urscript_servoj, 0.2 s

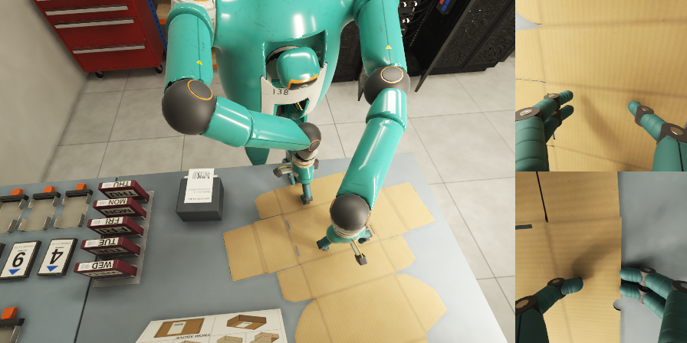R joints 98 33 -109 111 -107 56 104, 364 -44 3, 12 0 -99, -99 1 -12, 45, tips 0 -32 129, 12 31 130, -12 31 130. L joints 90 4 -85 31 -96 83 -45, 556 5 29, 2 20 -98, -2 -98 -20, 78, tips 0 48 145, 12 -48 147, -12 -48 147. Torso joints 485. Base. Camera 690 -252 717, -52 12 -85, 27 96 -3
servoj([1.7101, 0.5818, -1.9101, 1.9330, -1.8672, 0.9856, 1.8135]) # right
rq_move(164) # right
set_thumb([0.000, -0.032, 0.129]) # right
set_index([0.012, 0.031, 0.130]) # right
set_middle([-0.012, 0.031, 0.130]) # right
servoj([1.5722, 0.0697, -1.4762, 0.5403, -1.6842, 1.4520, -0.7850]) # left
rq_move(97) # left
set_thumb([0.000, 0.048, 0.145]) # left
set_index([0.012, -0.048, 0.147]) # left
set_middle([-0.012, -0.048, 0.147]) # left
set_torso([0.485])
set_base([0.000, 0.000, 0.0000])

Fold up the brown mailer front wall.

servoj([1.7079, 0.5859, -1.9036, 1.8731, -1.8360, 0.9758, 1.7449]) # right
rq_move(163) # right
set_index([0.012, 0.031, 0.131]) # right
set_middle([-0.012, 0.031, 0.131]) # right
servoj([1.5617, 0.0011, -1.4874, 0.4097, -1.6909, 1.4369, -0.8393]) # left
rq_move(85) # left
set_thumb([0.000, 0.053, 0.146]) # left
set_torso([0.484])
